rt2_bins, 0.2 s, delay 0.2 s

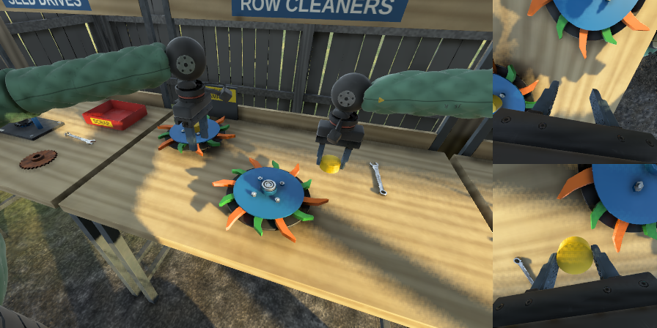R 709 -44 110, 0 0 -100, 0 100 0, 55. L 599 318 182, 0 0 -100, -100 1 0, 54. Base. Camera 144 29 519, 74 24 -63, 31 -95 0

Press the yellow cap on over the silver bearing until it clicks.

0 106 160 128 128 128 128 151 128 128 127 128 128 128 130 128 128 128
